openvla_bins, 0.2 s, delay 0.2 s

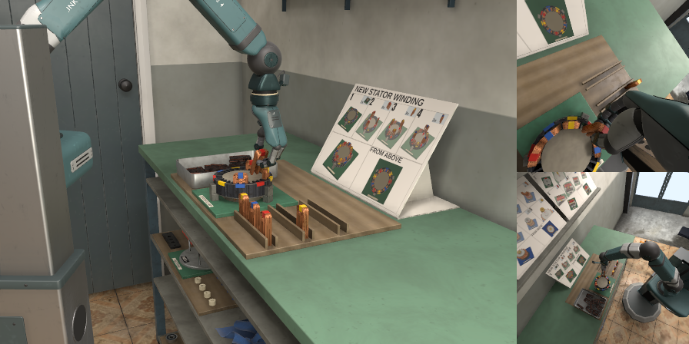R 7 -35 1216, -36 63 69, 49 76 -43, 7, tips 15 34 123, 23 57 124, 6 57 125. Base. Camera 462, -1 -96 -29

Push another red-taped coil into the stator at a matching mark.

127 135 130 128 128 128 0 128 128 128 128 128 128 128 128 128 128 128 128
